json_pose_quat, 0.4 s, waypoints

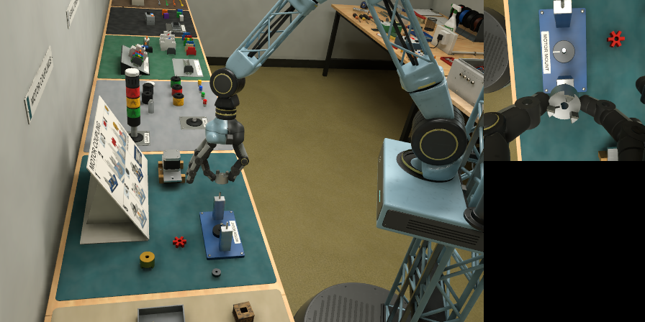R 620 111 169, -9 22 -97, 93 37 0, 33, tips 0 -29 175, 30 95 176, 0 27 178, -30 95 176. Camera 351 1155 930, 17 -82 -55, -96 -27 10
{"arm": {"position": [0.620, 0.111, 0.169], "rotation": [0.100, -0.559, -0.820, -0.067], "gripper": 0.033, "thumb": [0.000, -0.029, 0.175], "index": [0.030, 0.095, 0.176], "middle": [0.000, 0.027, 0.178], "ring": [-0.030, 0.095, 0.176]}}

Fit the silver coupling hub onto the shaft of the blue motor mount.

{"arm": {"position": [0.593, 0.175, 0.160], "rotation": [0.012, -0.630, -0.776, -0.008], "gripper": 0.018, "thumb": [0.000, -0.015, 0.171], "middle": [0.000, 0.006, 0.171]}}
